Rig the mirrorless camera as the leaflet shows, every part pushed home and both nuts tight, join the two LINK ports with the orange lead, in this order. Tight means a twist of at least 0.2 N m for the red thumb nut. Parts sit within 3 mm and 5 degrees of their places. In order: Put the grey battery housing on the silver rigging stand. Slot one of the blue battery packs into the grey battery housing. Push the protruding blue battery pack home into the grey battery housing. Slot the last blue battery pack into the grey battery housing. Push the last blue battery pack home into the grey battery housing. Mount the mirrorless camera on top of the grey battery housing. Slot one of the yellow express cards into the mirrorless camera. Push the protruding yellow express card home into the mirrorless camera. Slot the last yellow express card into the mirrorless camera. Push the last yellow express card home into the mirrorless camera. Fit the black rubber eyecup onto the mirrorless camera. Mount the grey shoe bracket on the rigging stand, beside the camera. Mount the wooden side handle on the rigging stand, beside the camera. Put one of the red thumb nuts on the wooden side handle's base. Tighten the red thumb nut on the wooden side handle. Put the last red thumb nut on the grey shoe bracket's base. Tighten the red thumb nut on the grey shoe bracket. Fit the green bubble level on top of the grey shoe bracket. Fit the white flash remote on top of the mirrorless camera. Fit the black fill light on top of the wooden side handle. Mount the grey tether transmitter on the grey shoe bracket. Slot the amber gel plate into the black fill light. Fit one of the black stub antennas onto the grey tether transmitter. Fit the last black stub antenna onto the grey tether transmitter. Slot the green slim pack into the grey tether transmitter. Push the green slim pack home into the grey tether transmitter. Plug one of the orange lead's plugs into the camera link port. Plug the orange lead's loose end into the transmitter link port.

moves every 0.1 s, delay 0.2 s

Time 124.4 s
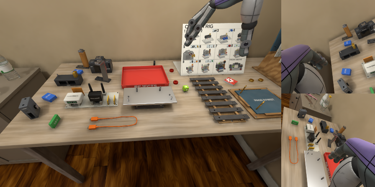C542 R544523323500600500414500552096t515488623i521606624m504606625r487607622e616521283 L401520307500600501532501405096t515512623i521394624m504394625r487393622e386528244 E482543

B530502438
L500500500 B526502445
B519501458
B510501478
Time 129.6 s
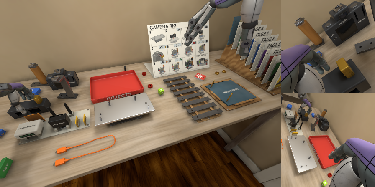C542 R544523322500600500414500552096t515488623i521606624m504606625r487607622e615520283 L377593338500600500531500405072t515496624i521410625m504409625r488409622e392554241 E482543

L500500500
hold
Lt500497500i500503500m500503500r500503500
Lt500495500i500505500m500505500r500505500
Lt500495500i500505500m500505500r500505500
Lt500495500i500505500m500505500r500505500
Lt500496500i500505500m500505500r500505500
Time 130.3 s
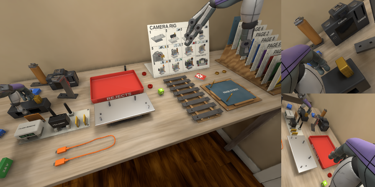C542 R544523322500600500414500552096t515488623i521606624m504606625r487607622e615520283 L378594338500600500531500405065t515493624i521414625m504413625r488413622e392554241 E482543

Lt500496500i500505500m500505500r500505500
Lt500496500i500505500m500505500r500505500
Lt500496500i500505500m500505500r500505500
Lt500496500i501500500m500505500r500505500
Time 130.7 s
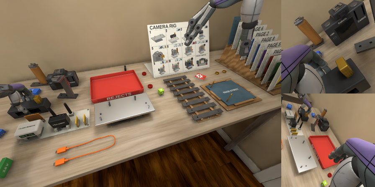C542 R544523322500600500414500552096t515488623i521606624m504606625r487607622e615520283 L377593338500600500531500405054t515488624i521419625m504419625r488419622e392554241 E482543

Lt500492500i500504500m500502500r500505500
Lt502472494i499515497m500506498
Lt504455485i499525494m500511496r500506499
Lt504450481i499527493m500514496r500507498
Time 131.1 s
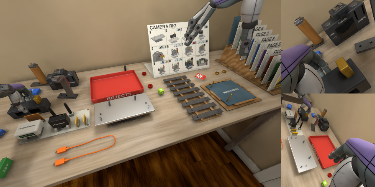C542 R544523322500600500414500552096t515488623i521606624m504606625r487607622e615520283 L377593338500600500531500405051t515487625i521422625m504422625r488423622e392554241 E482543

Lt504450480i500530492m500517496r501508498
hold
Li500531491m501517496
Lt503451480
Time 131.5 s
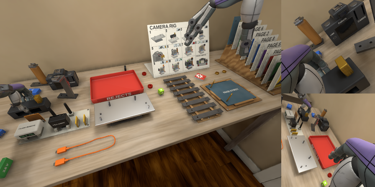C542 R544523322500600500414500552096t515488623i521606624m504606625r487607622e615520283 L377593338500600500531500405047t516484625i521422625m503422625r488423621e392554241 E482543

L500499500
L500493500e498494500
L500484499
L502471492
L506463483
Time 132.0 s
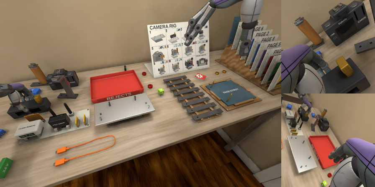C542 R544523322500600500414500552096t515488623i521606624m504606625r487607622e616520283 L377591338500600500531500405047t516484625i522422625m504422625r488423621e392552241 E482543

L509458473
L514459467500501500500
L525462468
L537468476
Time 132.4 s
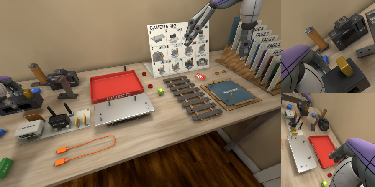C542 R544523323500600500414500552096t515488623i521606624m504606625r487607622e616521283 L381575328500600500531500405047t516484625i522422625m504422625r488423621e387548233 E482543

L548479489
L555488499499501499500t502451480r500507499e504499515
L558495506e509503525
L556498509e512505529
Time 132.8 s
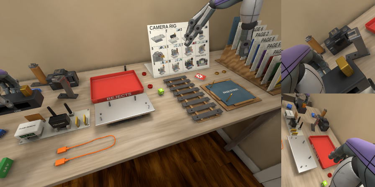C542 R544523322500600500414500552096t515488623i521606624m504606625r487607622e615521283 L400566322500600500530500405047t516484625i522422625m504422625r488423621e386546232 E482543

L558499511e516506533
L558499511500501500500e519506535
L558499510e522505536
L556500510e524504535
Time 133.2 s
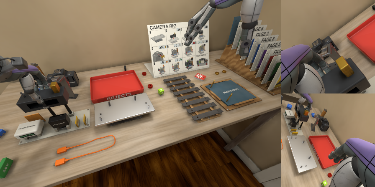C542 R544523323500600500414500552096t515488623i521606624m504606625r487607622e615520283 L423566327500600500529500404047t516484625i522422625m504422625r488422622e392548245 E482543

L556499510500501499500e527503535
L556499510e530502535
L556500510e533501534
L556499510e535499533
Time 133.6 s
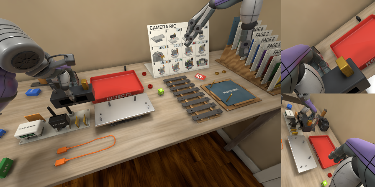C542 R544523323500600500414500552096t515488623i521606624m504606625r487607622e615521283 L447566331500600500528499404047t516484625i522422625m504422625r488422622e403549260 E482543

L557499511501501500500e539498532
L556500510e540498528
L553503509e538496524
L546507508t501451480e530489519
